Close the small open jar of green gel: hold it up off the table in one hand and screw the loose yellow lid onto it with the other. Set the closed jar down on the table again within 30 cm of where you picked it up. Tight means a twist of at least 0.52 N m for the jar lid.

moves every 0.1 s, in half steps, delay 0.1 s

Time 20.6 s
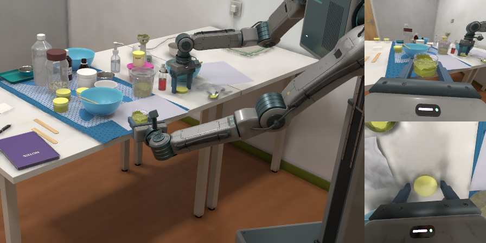C526 R511721771500600500426500432078e601654783 L473700652458500591591500542057e579663600

R503496499500500500460
R503496499500500500490
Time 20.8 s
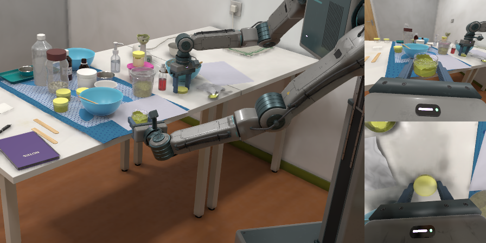C526 R511721771500600500426500432060e601654783 L473700652458500591591500542057e579663600

R503496499500500500490
R503496499500500500490
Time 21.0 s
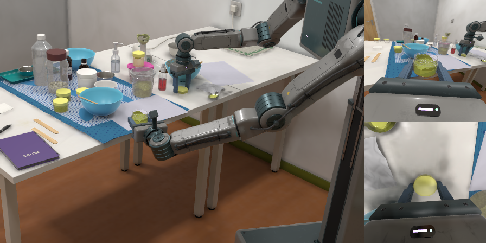C526 R511721771500600500426500432060e601654783 L473700652458500591591500542057e579663600

hold
hold
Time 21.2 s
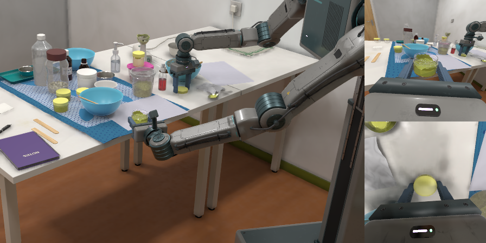C526 R511721771500600500426500432060e601654783 L473700652458500591591500542057e579663600

hold
hold
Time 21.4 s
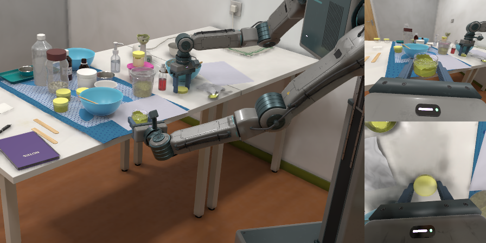C526 R511721771500600500426500432060e601654783 L473700652458500591591500542057e579663600

hold
R502488494502500501500
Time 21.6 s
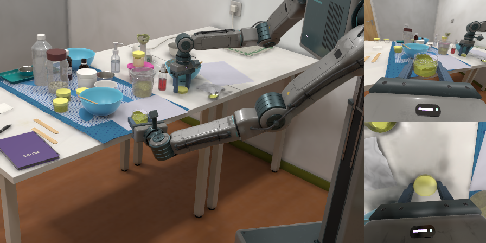C526 R511721771500600500426500432060e601654783 L473700652458500591591500542057e579663600

R501476488502498504500
R498456474504496505500
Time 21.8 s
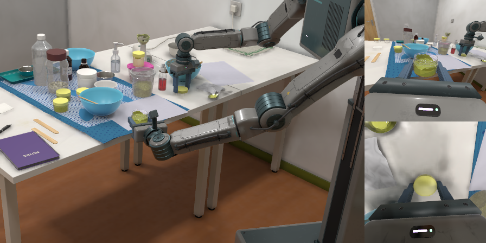C526 R511720771500600500426500432060e601654783 L473700652458500591591500542057e579663600

R494438459503494507500
R486424435504488512500
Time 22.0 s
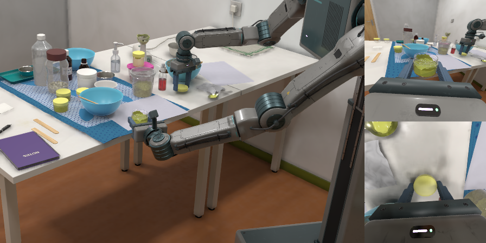C526 R511717769498600501427500431060e601653784 L473700652458500591591500542057e579663600

R477420414505482518500
R467430395508476524500
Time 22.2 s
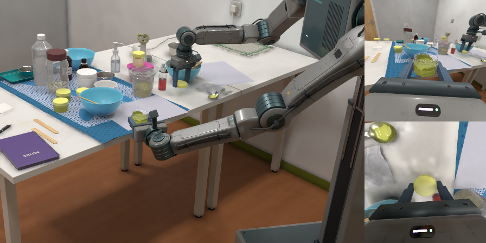C526 R509710763494600502430498429060e600652785 L473700652458500591591500542057e579663600

R461444384508474527500
R457458379507472529500
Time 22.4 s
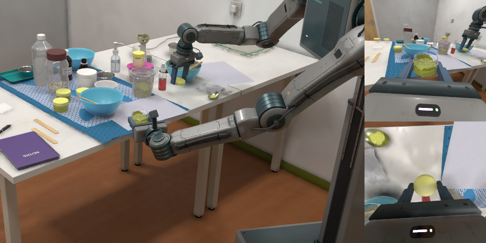C526 R506704753487599504436494423060e599655782 L473700652458500591591500542057e579663600

R455462375507472529500
R455464375507472529500
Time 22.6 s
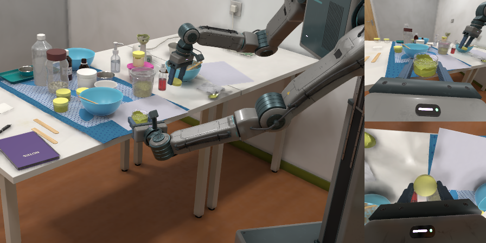C526 R502701743478597505444491418060e598662775 L473700652458500591591500542057e579663600

R455464375507472529500
R457466374505472521500
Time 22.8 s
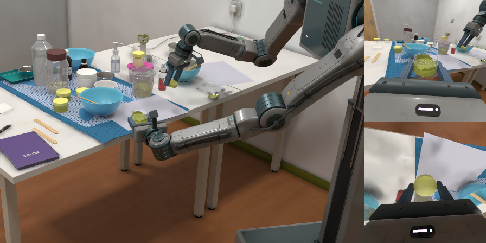C526 R498698732469595504452488413060e596669765 L473700652458500591591500542057e579663600

R459466373504470512500
R461466372503470499500
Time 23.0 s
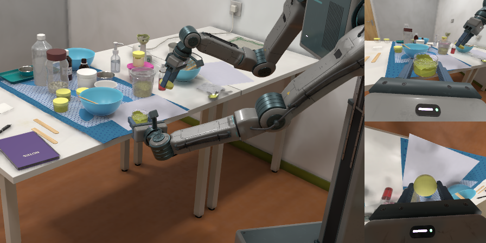C526 R494695720462593503460487409060e594676753 L473699652458500591591500542057e579663600

R464468371502470494500
R464468371501470488500
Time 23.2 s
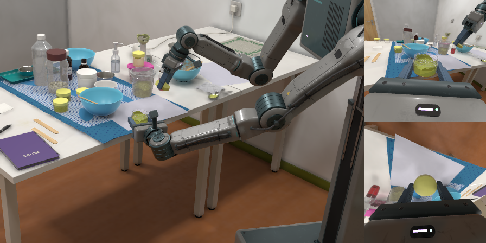C526 R490692709463593500469488406060e589681739 L473699652458500591591500542057e579663600

R466468373501470488500
R466468373501470488500
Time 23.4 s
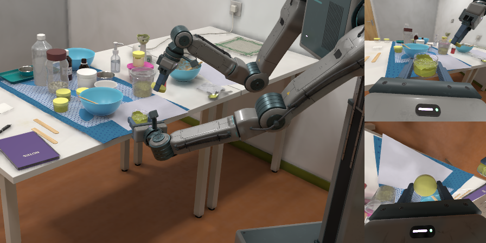C526 R487690698466594497478489403060e583682725 L473700652458500591591500542057e579663600

R469472372502470487500
R469476372504472483500
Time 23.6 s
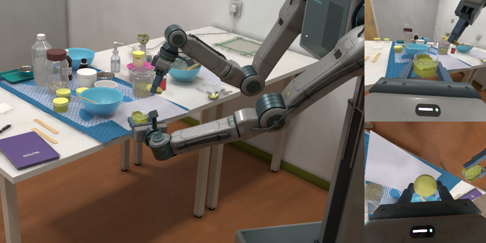C526 R484687687470595495486490401060e577681712 L473700652458500591591500542057e579663600

R469482372506476480500
R470492373507480476500
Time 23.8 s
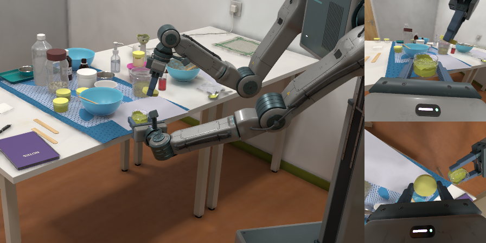C526 R481686675476597493494492400060e572678700 L473700652458500591591500542057e579663601

R473498380509484472500
R477508395508486474500
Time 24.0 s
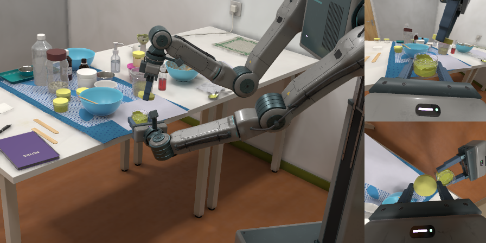C526 R478685664484599495500495400060e566673689 L473700652458500591591500542057e579663601

R484514417507490478500
R491520446506494485500
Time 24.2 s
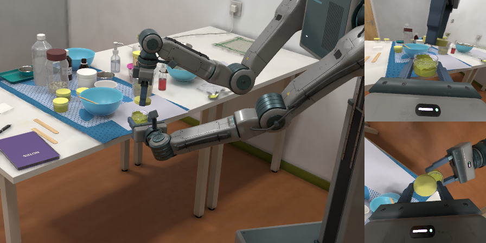C526 R475686655493600497504498400060e561667680 L473700652458500591591500542057e579663601

R497520469505498489500
hold
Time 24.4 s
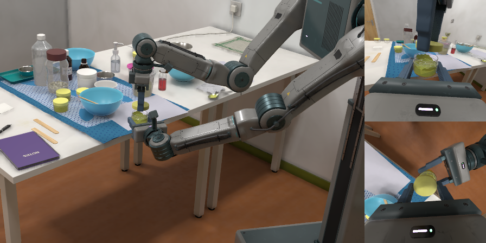C526 R474689650498600499505499400060e558664676 L473700652458500591591500542057e579663601

R502506497
hold
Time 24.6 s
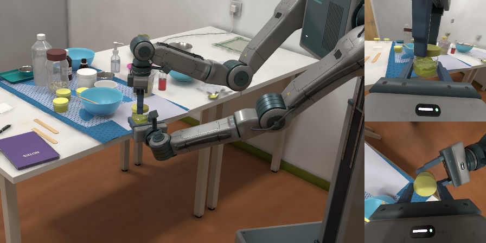C526 R474690649500600500505500400060e557662675 L473700652458500591591500542057e579663601

hold
hold
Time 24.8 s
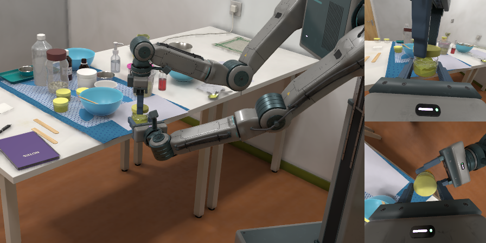C526 R474690649500600500505500400060e557662675 L473700652458500591591500542057e579663601

R503496499 L503496499
hold
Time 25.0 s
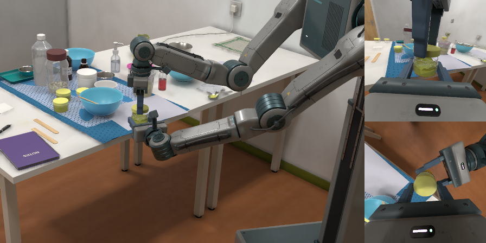C526 R474690649500600500505500400060e557662675 L473700652458500591591500542057e579663601

R503500499
R501510498
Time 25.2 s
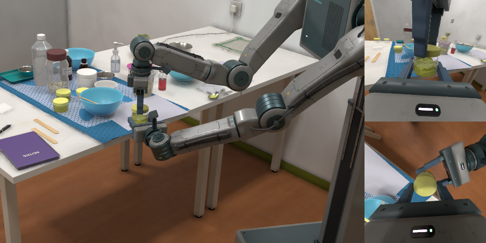C526 R474690649500600500505500400060e557662675 L473700652458500591591500542057e579663601

R501514498500504500500
R504512498500512500500
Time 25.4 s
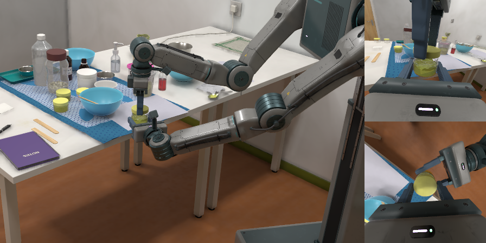C526 R474691649500600500505500400060e558662675 L473700652458500591591500542057e579663601

R504508498500518500500
R501506498500522500500
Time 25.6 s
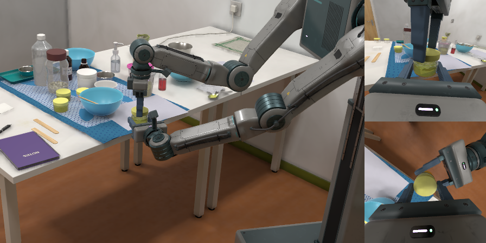C526 R474693649500600500501500400060e558663675 L473700652458500591591500542057e579663601

R500506500500522500500
R499502502500522500500
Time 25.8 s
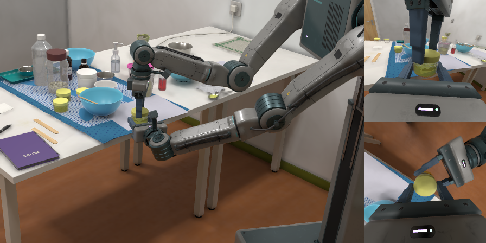C526 R474693649500600500494500400060e558663675 L473700652458500591591500542057e579663600

R501502503500522500500
R501502503499522502500
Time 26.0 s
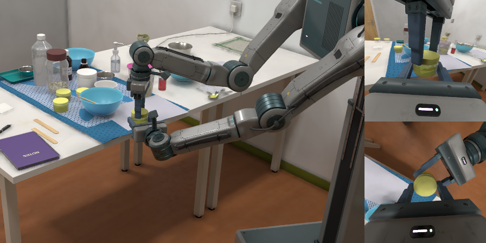C526 R474694649500600500487500401060e558663675 L473700652458500591591500542057e579663600

R503504502499522502500
R504504501499522502500
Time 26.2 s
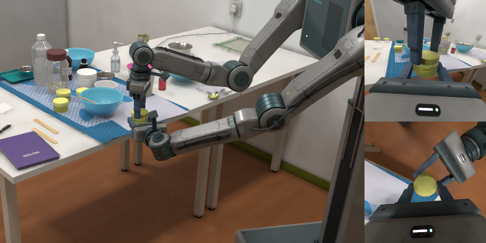C526 R474694649500600500481500402060e558663675 L473700652458501591591500542057e579663600

R504504501502524501500
R503504499502524501500
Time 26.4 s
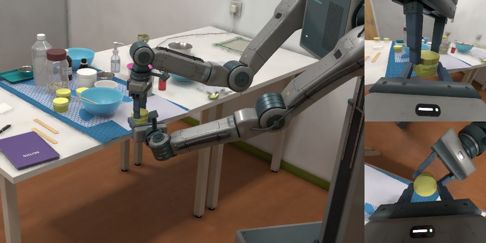C526 R474695649500600500474500403060e558663675 L473700652458501591591500542057e579663601

R503504499500518500500
R500502500500510500500
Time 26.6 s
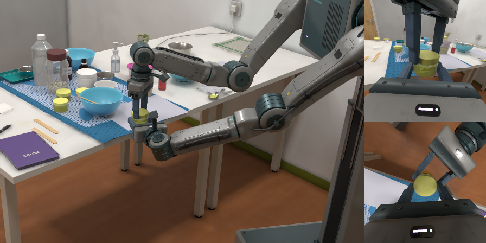C526 R474695649500600500467500406060e558663675 L473700652458500591591500542057e579663600

R502502501
hold
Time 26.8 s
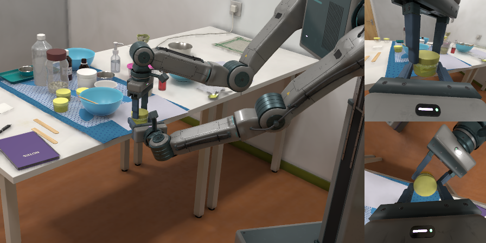C526 R474695649500600500465500406060e558663675 L473700652458501591591500542057e579663600

hold
R503504499500514500500
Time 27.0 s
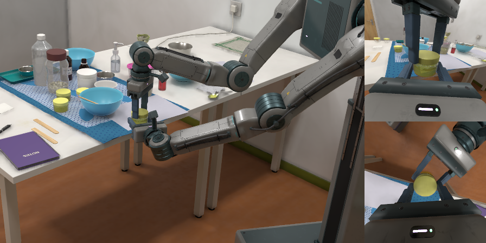C526 R474694649500600500464500407060e558663675 L473700652458501591591500542057e579663600

R503502499500538500500
R503502499502568501500
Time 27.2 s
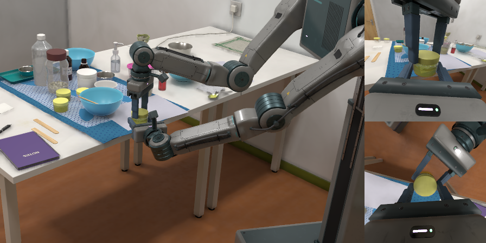C526 R474694649500600500460500408060e558663675 L473700652458501591591500542057e579663600

R503502499502592501500
R503502499500606500500
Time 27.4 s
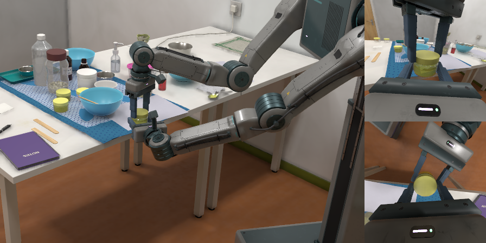C526 R474694649500600500441500419060e558663675 L473700652458500591591500542057e579663600

R502502501500612500500
R502502501500614500500
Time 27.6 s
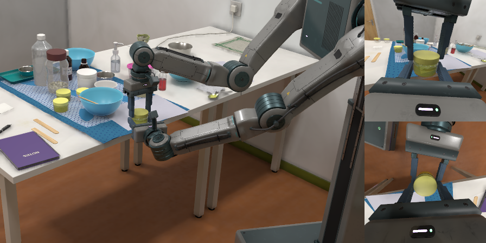C526 R474694649500600500418500443060e558663675 L473700652458500591591500542057e579663600

R503500502500616500500
R504502501500616500500
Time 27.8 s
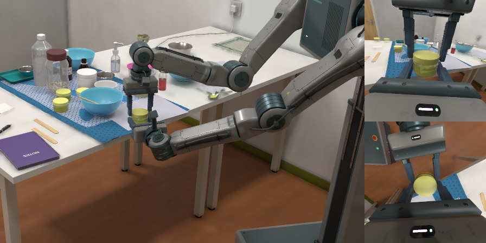C526 R474694649500600500403500474060e558663675 L473700652458500591591500542057e579663600

R503502499500616500500
R503502499500616500500
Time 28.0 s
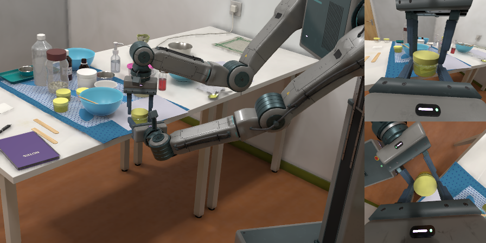C526 R474694649500600500400500509060e558663675 L473700652458500591591500542057e579663601

R503502499500616500500
R503502499500616500500
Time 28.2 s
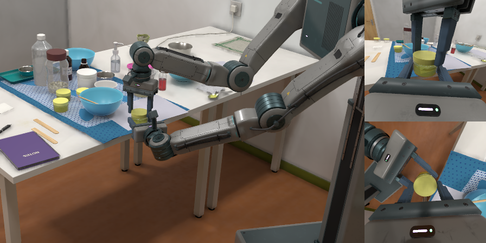C526 R474695649500600500410500543060e558663675 L473700652458500591591500542057e579663600

R503500499501616498500
R503500499501616498500
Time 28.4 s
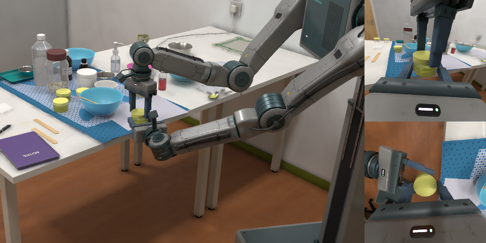C526 R474695649500600500430500572060e558663675 L473700652458500591591500542057e579663600

R503502499500614500500
R504502501500614500500
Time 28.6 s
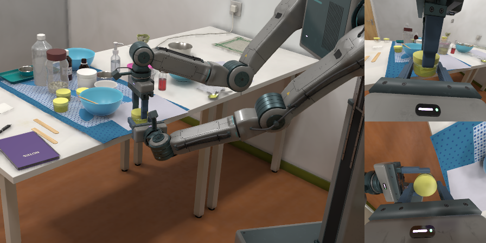C526 R474695649500600500460500591060e558663675 L473700652458500591591499542057e579663600

R504502501500616500500
R504500501500616500500
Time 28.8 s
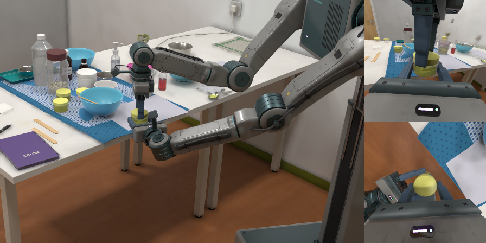C526 R474695649500600500493500600060e558663675 L473700652458500591591500542057e579663600

R503500499500616500500
R503502499498616499500
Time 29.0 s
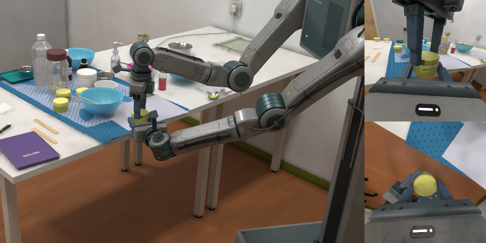C526 R474695649500600500528500596060e558663675 L473700652458500591591500542057e579663600

R503502499498616499500
R503500499498614499500
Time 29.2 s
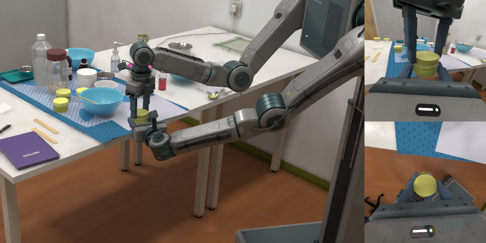C526 R474695649500600500560500580060e558663675 L473700652458501591591500542057e579663600

R503500499500606500500
R503500499500594500500
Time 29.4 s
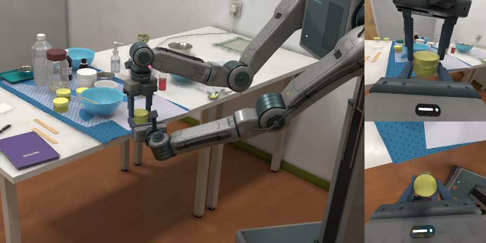C526 R474695649500600500583500555060e558663675 L473700652458501591591500542057e579663600

R503500499500576500500
R503502499500560500500
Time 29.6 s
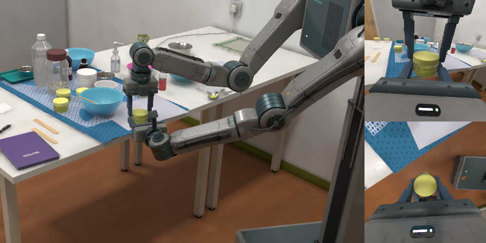C526 R474695649500600500595500530060e558663675 L473700652458500591591500542057e579663600

R503500499498544499500
R503500499500534500500
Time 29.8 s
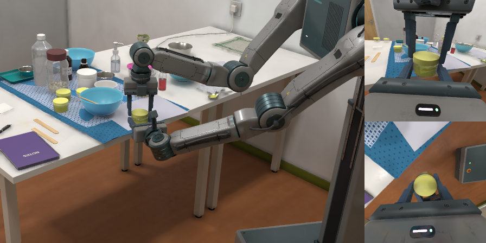C526 R474695649500600500599500514060e558663675 L473700652459500591591500541057e579663600

R503500499500528500500
R503500499500526500500
